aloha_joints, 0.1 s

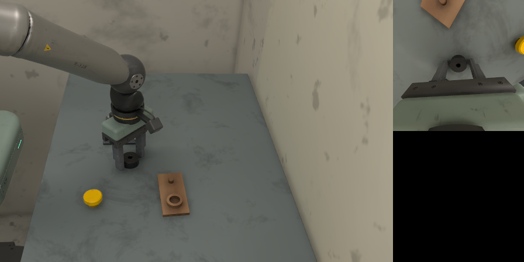R joints -115 -38 -106 124 -47 54 -98, 438 -39 16, 0 0 -100, -71 -71 0, 53. Torso joints 436. Base. Camera 485 -790 684, 11 78 -61, 99 -8 6
[-2.014, -0.659, -1.856, 2.172, -0.815, 0.938, -1.712, 0.48, 0.436, 0.000, 0.000, 0.000]

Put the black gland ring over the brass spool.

[-2.014, -0.659, -1.855, 2.171, -0.815, 0.938, -1.712, 0.33, 0.436, 0.000, 0.000, 0.000]
